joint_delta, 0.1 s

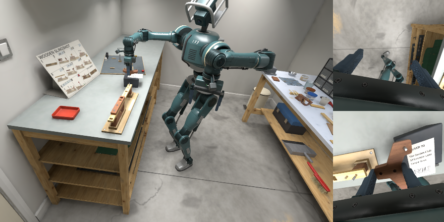R joints 85 30 -83 87 -94 94 84, 509 -129 146, 0 1 -100, -46 -89 -1, 56. L joints 9 107 -4 93 -73 95 -133, 353 535 268, -1 1 -100, 71 -71 -1, 110. Torso joints 429. Base. Camera 826 1043 690, -40 -71 -58, -90 42 10

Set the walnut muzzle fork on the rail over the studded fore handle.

R507401497404495500516489 L501500500500500500500500 B500500500
